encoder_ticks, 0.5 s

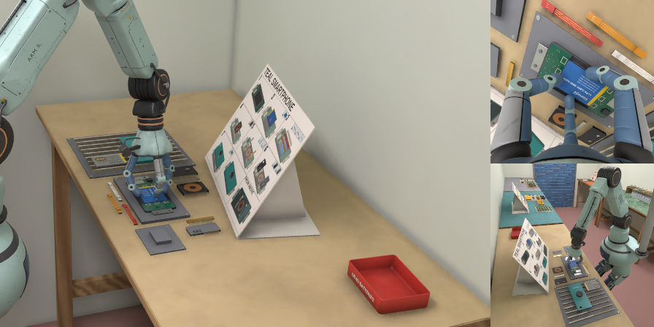R joints -21 23 119 -24 36 -49, 371 105 30, 0 -20 -98, -1 98 -20, 44, tips 0 -25 144, 32 13 146, -30 11 146. Torso joints 240. Base. Camera -189 -1517 907, 40 82 -42, 91 -41 7
1806,2315,3397,1771,2457,1494,44,0,-25,144,32,13,146,-30,11,146,240,0,0,2048

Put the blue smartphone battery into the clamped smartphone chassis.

1807,2314,3400,1768,2455,1496,66,0,-39,147,36,22,147,-36,22,147,240,0,0,2048
